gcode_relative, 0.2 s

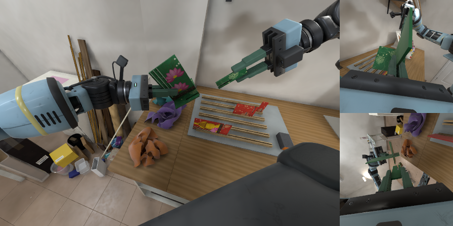R 414 -305 337, 22 79 -57, -14 -55 -82, 25. L 473 -142 279, -23 -97 -5, -97 23 0, 3. Base. Camera 189 -28 510, 64 -23 -73, -34 -94 0

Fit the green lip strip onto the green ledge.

T1 G91 G1 X4.4 Y22.5 Z-4.0 A0.7 B-0.5 C0.3 S0.0
T2 G91 G1 X0.0 Y0.0 Z0.0 A0.0 B0.0 C0.0 S0.2
